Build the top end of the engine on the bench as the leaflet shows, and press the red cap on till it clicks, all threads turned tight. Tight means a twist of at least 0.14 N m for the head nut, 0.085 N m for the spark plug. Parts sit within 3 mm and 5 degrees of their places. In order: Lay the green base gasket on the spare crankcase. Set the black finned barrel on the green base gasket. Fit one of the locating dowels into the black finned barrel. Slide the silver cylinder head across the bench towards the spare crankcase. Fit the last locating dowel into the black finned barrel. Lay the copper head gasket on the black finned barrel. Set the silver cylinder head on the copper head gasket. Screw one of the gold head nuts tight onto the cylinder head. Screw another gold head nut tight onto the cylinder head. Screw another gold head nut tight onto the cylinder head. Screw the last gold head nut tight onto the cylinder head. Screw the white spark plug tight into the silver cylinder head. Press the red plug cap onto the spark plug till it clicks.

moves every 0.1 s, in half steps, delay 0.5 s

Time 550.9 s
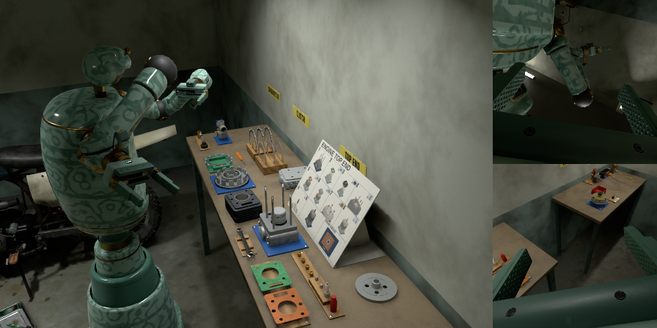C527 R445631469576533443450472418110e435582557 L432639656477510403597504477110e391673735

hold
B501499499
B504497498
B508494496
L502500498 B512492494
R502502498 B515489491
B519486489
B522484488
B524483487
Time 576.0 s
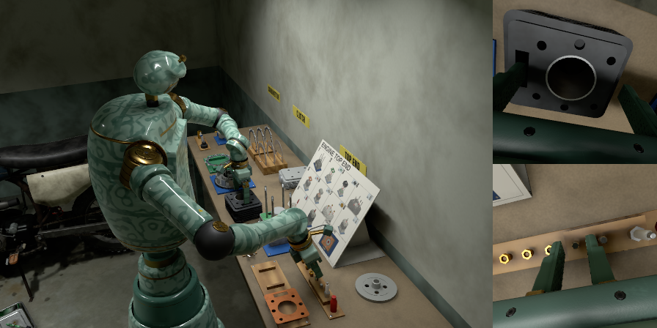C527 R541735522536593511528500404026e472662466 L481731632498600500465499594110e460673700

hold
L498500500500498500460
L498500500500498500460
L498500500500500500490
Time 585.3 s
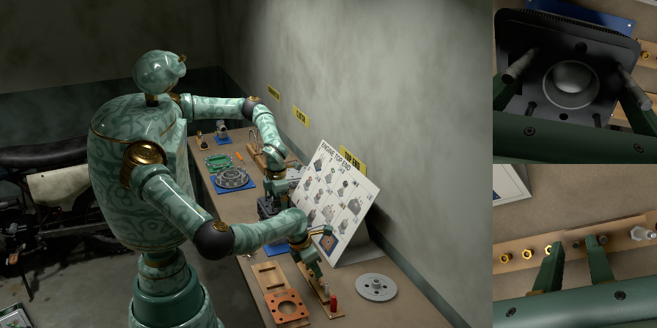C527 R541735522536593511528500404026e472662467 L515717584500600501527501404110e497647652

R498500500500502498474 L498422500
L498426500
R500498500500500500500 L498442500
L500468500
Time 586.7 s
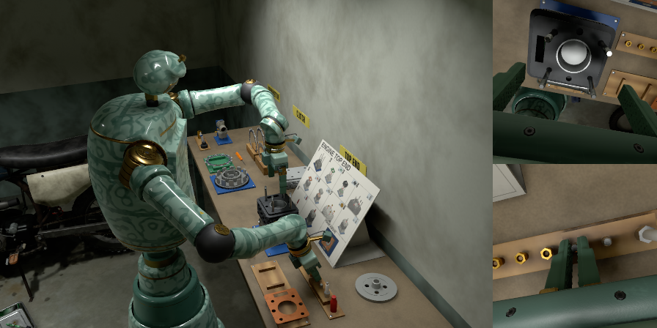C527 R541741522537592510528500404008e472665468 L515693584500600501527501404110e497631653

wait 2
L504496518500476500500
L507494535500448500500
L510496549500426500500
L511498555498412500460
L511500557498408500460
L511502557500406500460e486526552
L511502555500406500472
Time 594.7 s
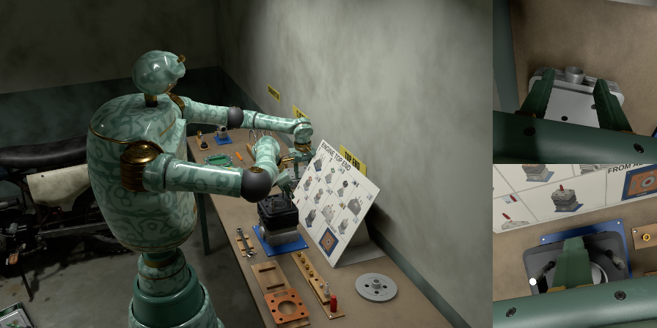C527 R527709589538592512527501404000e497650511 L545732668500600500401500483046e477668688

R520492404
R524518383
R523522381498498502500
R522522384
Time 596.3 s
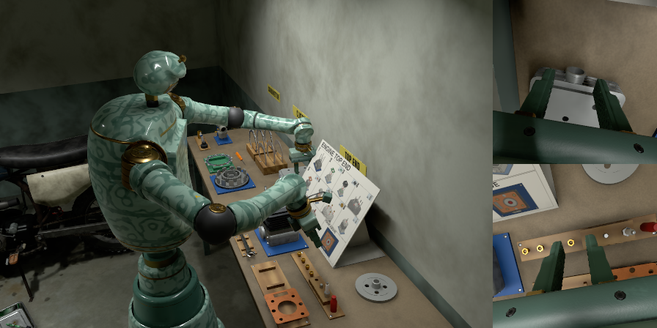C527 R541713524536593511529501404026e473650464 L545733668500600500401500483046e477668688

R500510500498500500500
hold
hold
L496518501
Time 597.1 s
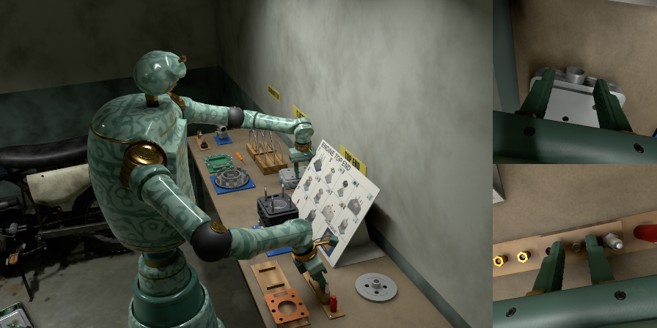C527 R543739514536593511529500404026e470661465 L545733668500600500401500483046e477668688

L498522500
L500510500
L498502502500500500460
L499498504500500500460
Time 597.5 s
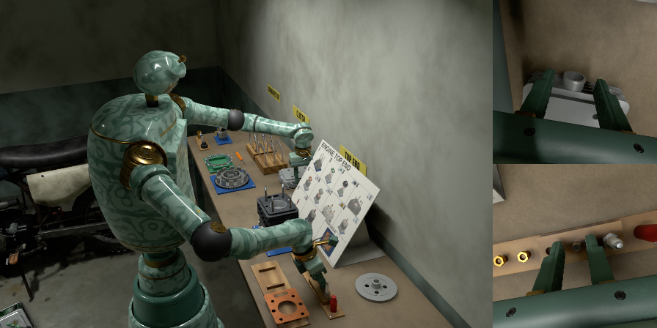C527 R543739514536593510528500404026e470661465 L545739668499600500401499483046e477671686

L499498504500500500460
L499498504500500500490
L498498502500500500490
L498498502500500500490
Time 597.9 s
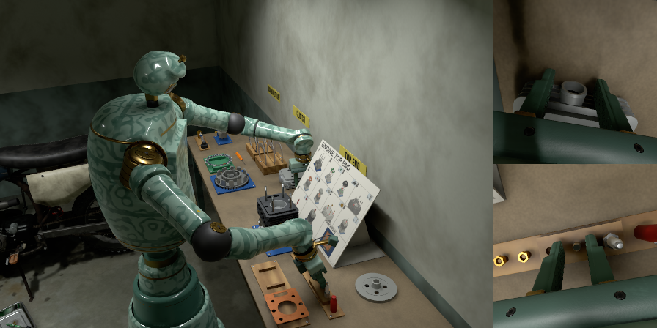C527 R543739514536593510528500404026e470661465 L544745668499600500401499483046e476674684

hold
hold
hold
hold
L474498493500518500500
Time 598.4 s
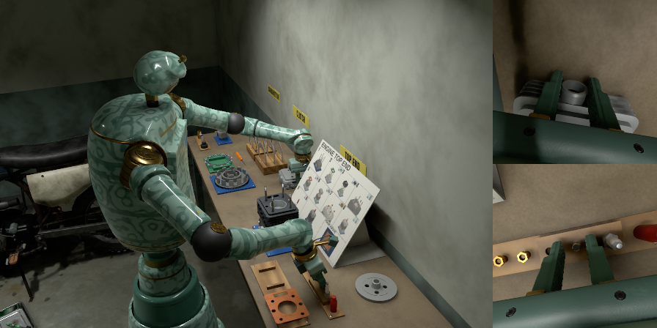C527 R543739514536593511528500404026e470661465 L544745669499600500401499483029e476674684

L450500483500536500500
L435500478500544500500
L432498477500544500500
R498498498 L431498479500544502500
L430498485499544504500
L433498491500542502500
L440496496500536502500
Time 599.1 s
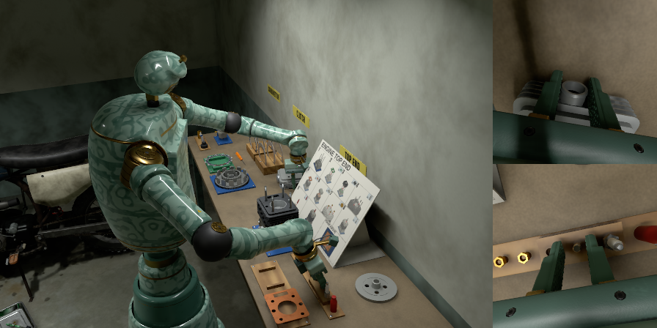C527 R543739514536593510528500404026e470661465 L538745667500600500400500501030e473674688

L463496497500520502500
hold
hold
hold
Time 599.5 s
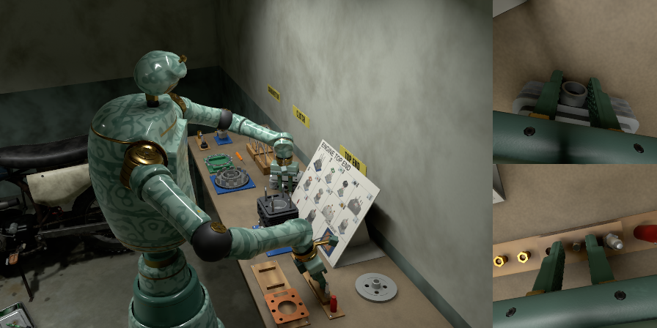C527 R543739514536593511528500404026e470661465 L524745663500600500406500535030e464673697

L500496500500500500517
hold
L498498500
hold
L498488498
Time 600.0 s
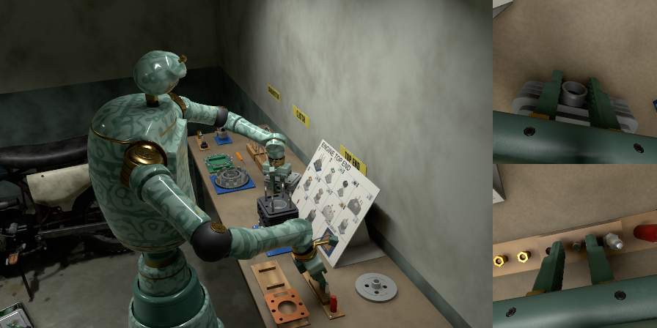C527 R543739514536593510528500404026e470661465 L517745663499600501412499547030e460672701

L495468493
L500450500502500500540
L508440521505500497540
L523450553511500494537
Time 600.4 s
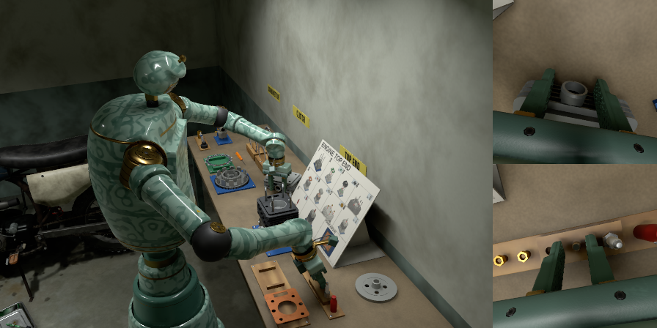C527 R543739513536593510528500404026e470661465 L517745663499600501412499547047e460671701

L538474586518500490500
L548490607526500487500
L551496612527498484500
L547498603526498485500
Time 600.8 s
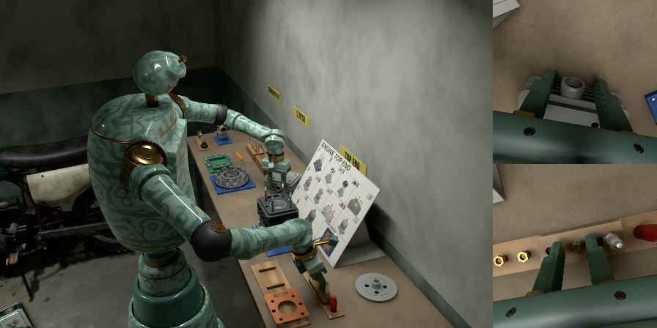C527 R543739513536593511528500404026e470661465 L518737663500600502412499547076e460667703

L539498584522500486500
L525498556515500491500
L511498524507500496500
hold
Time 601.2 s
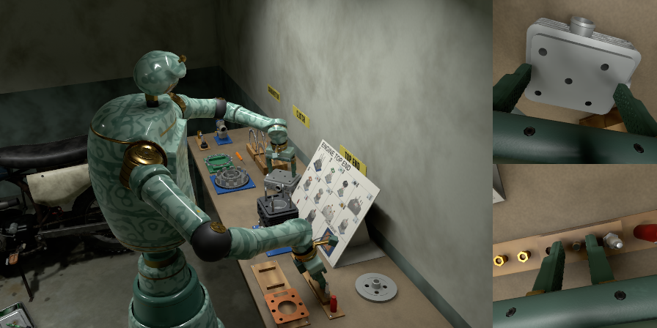C527 R543739514536593510528500404026e470661465 L525731679507599514412499547098e459663705

hold
hold
hold
L500526500500504500500
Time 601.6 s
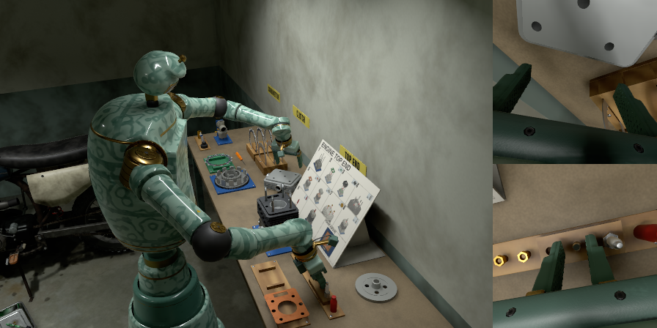C527 R543739514536593510528500404026e470661465 L533731697515595529411500546098e459662706

L502550498500506500500
L501548494500504500500
L496532489500502500500
L486516472500506500500
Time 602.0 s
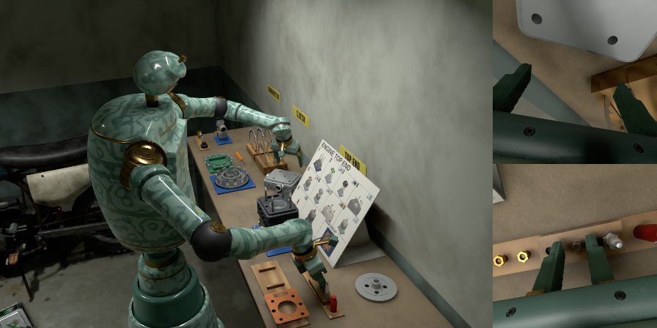C527 R543739514536593510528500404026e470661465 L533731698515594530411500546098e459662706

L479504457500510500500
L472502440500514500500
L468502431500516500500
L465502427500516502500
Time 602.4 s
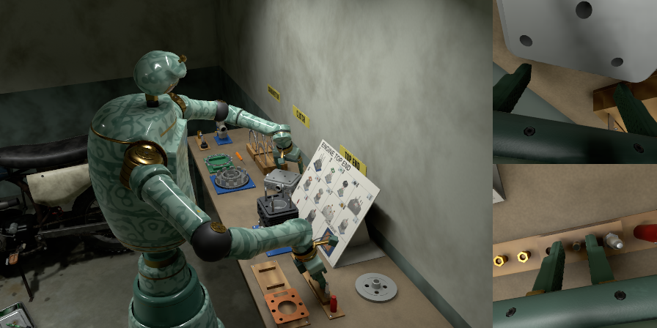C527 R543739514536593510528500404026e470661465 L533741697516594530413499549098e460667704

L461504428498516502500
L460504431498516502500
L456502433498516502500e504498497
L457500435500516500500e512486498
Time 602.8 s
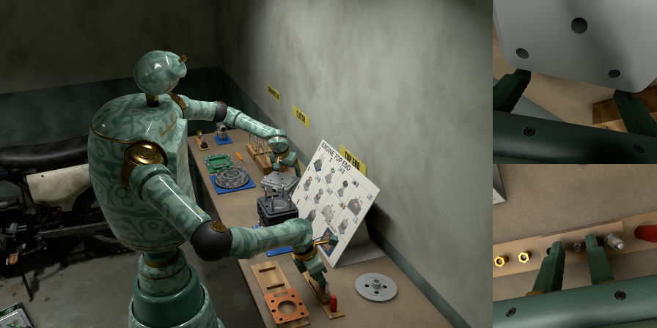C527 R543739514536593510528500404026e470661465 L530741688519594529417500556098e459667704

L455500436500516502500e518478498
L454500434498520502500e525472495
L455504436499524504500e531470490
L453504440499524504500e534468487
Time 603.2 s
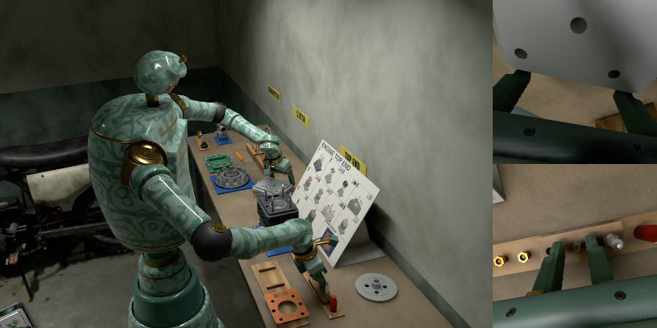C527 R543739514536593510528500404026e470661465 L523741674522594526424500565098e458668704

L455502448499522504500e534468485
L469502467501514504500e522480489
L483502487
hold
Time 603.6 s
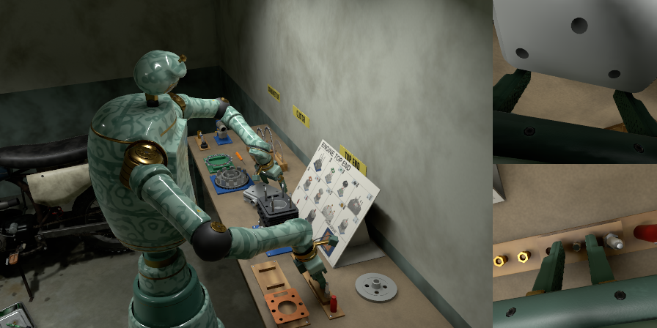C527 R543739514536593510528500404026e470661465 L515741661527593523433500574098e462663704

hold
hold
L500480502
L501458506498500500460
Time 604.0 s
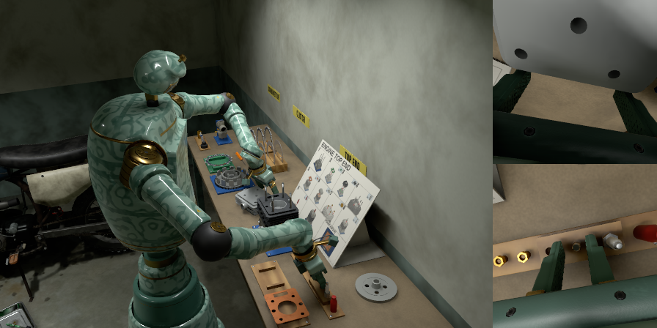C527 R543739513536593510528500404026e470661465 L509741653528594520442499582098e468657701

L491442508494486501500
L475442507490470502500
L459464508486448503500
L445490509481428506500
L445502509479420506500e471506518
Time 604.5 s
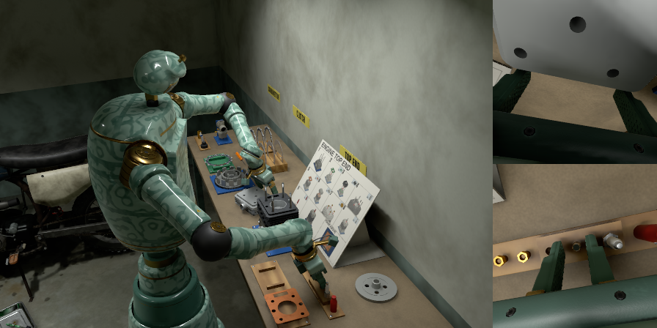C527 R543739514536593510528500404026e470661465 L509740653527594520443499582098e468657702

L449502510481420506500
L453500509483420505500
L455502509482420504500
L455506509480420504500
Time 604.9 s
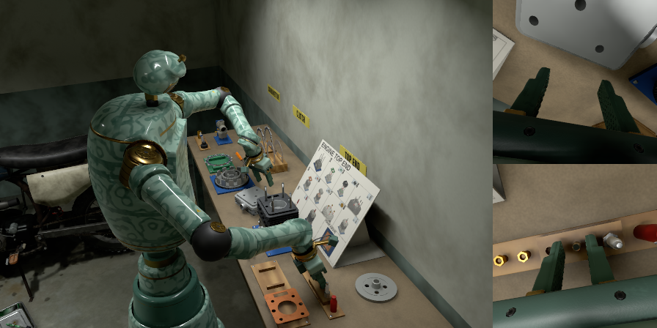C527 R543739513536593511528500404026e470661465 L504729655522596519426504567058e463652706

L457508509481420506500
L462512505483432505500
L472516504486448503500
L484512503492472502500
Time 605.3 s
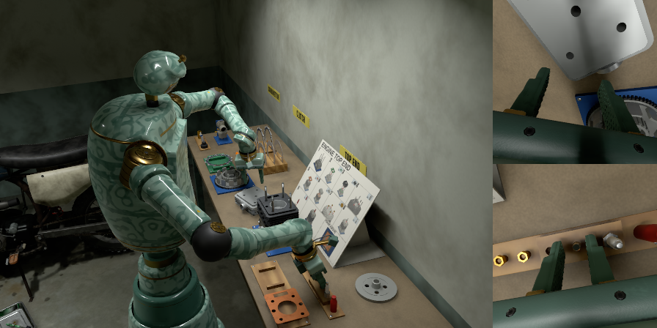C527 R543739514536593511528500404026e470661465 L491729657507599513400507503058e453654711

L494504501498492500500
hold
L500500500500500500500
L500502500
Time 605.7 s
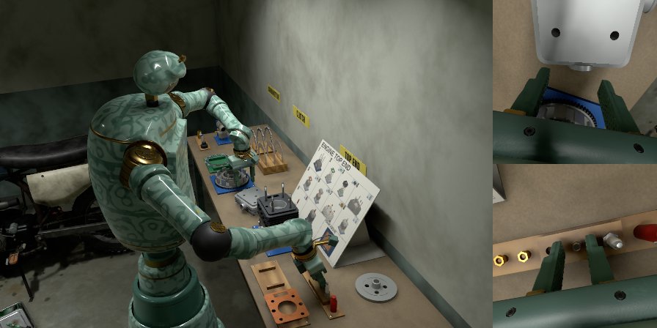C527 R543738514536593511528500404026e470661465 L483731658501600503411502454058e446655714

L500518498
L502534498
L502542498e515514491
L500542498
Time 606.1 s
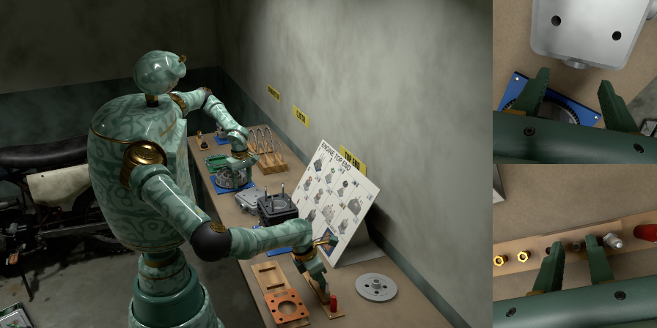C527 R543739513536593510528500404026e470661465 L481733659500600500418500443058e443655715

L500532498500500500500
L500520500
L500510500
L500502498500500500460
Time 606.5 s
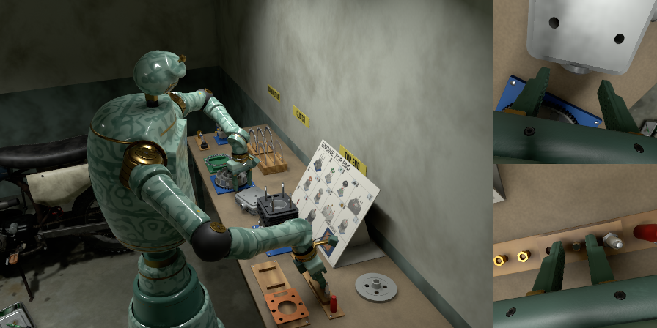C527 R543739514536593510528500404026e470661465 L482737658500600500418500443058e444656714

L502498498500500500460
L502498498500500500460
L502498498500500500490
L502498498500500500490
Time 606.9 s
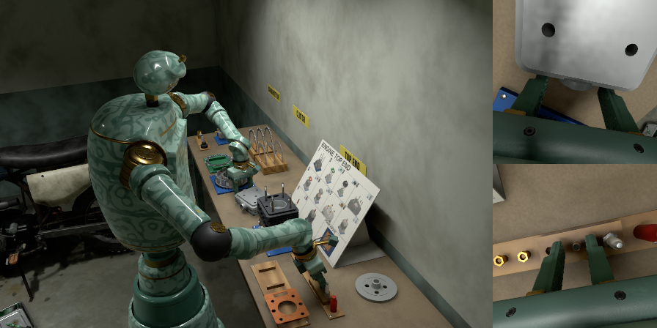C527 R543739514536593510528500404026e470661465 L482744658500600500418500443058e446659713

L502498498500500500490
hold
hold
hold
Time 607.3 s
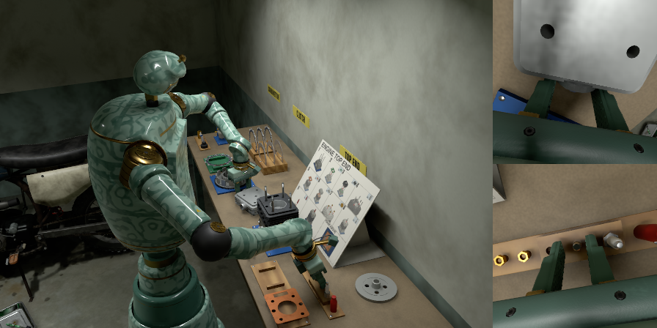C527 R543738514536593510528500404026e470661465 L482745658499600500418500443042e446659713

hold
L525498501500516498500
L548498505500532498500
L560496504500538498500
L564496502502538498500
L563496500501538496500
L560496496499538496500
L558494493499536496500
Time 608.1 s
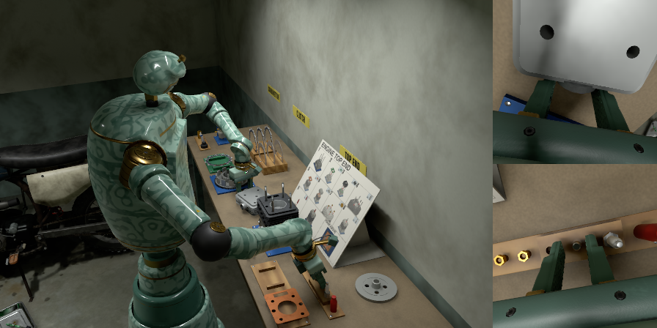C527 R543738514536593510528500404026e470661465 L485745658499600500413499450042e447660712

L551494490501532496500
L533494491501518496500
hold
hold
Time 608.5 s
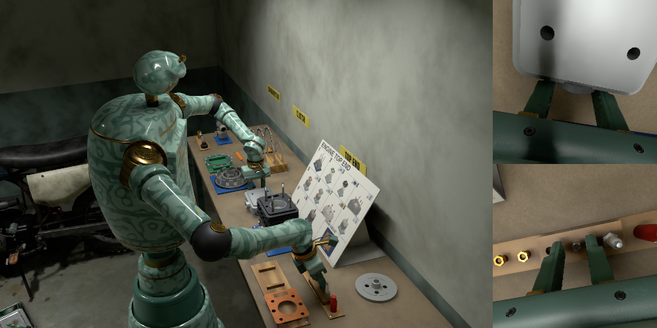C527 R543738514536593510528500404026e470661465 L497745659498600500403498478042e454660709

hold
L500496498500498498516
hold
L498498500
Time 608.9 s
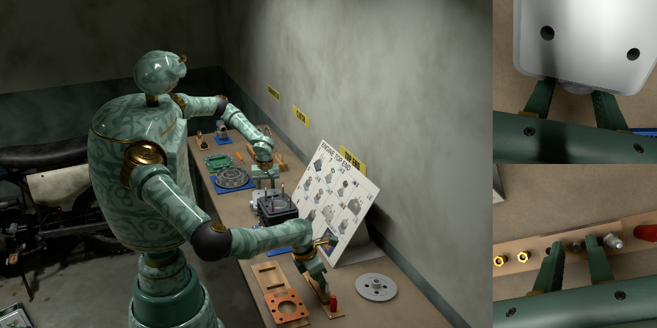C527 R543739514536593510528500404026e470661465 L506745657499600501400499497042e461661705

hold
L499490504
L498470509
L497452507496500501500
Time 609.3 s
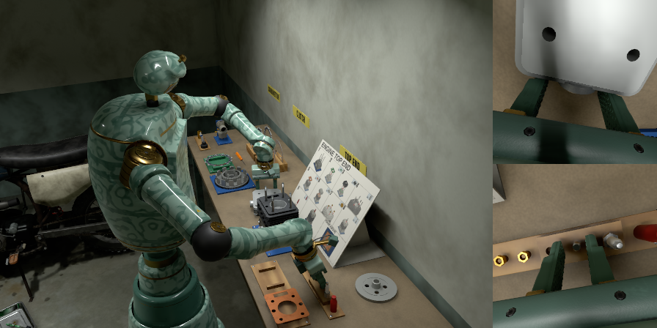C527 R543738513536593510528500404026e470661465 L506744657500600501400500497058e461661705

L498438502488500500500e482466520
L498446498473502499500
L496472503461502500500
L499492506463500499500
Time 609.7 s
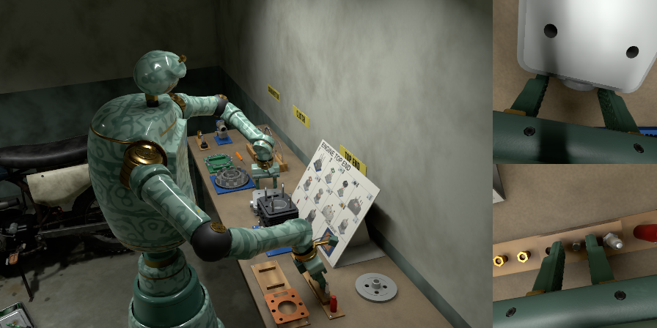C527 R543739513536593510528500404026e470661465 L506743658500600501400500496058e460661706

hold
hold
hold
hold
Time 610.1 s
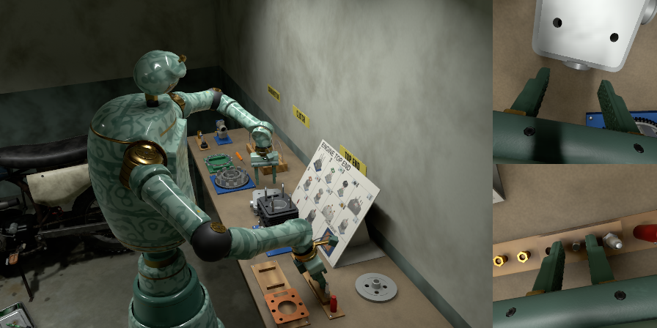C527 R543739513536593511528500404026e470661465 L506731658500599486400500497058e455654710

R500504500
R500510498500502500500
R500510498
R500506500
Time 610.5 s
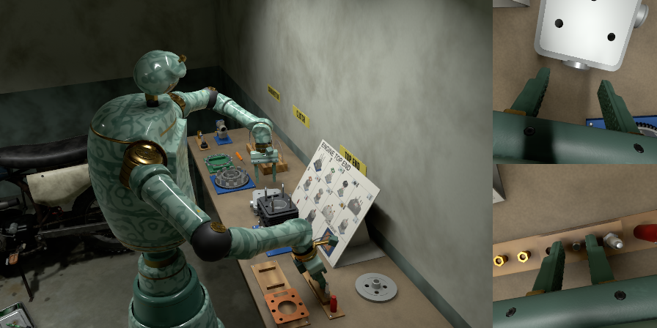C527 R543739513536593511528500404026e470661465 L506731659501597474400500497058e450654713

R500504500
hold
hold
R498498500500500500474
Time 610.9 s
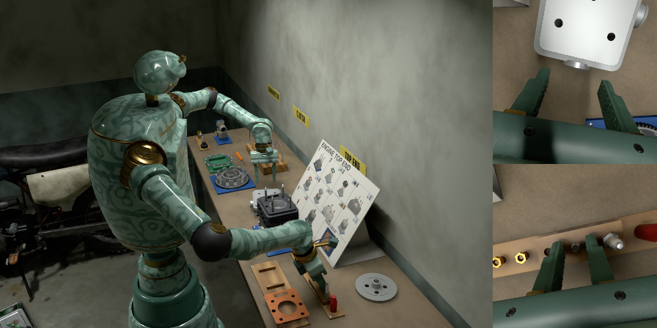C527 R543740513536593510528500404026e470662465 L506731659501597474400500497058e450654713

hold
R500498500
hold
hold
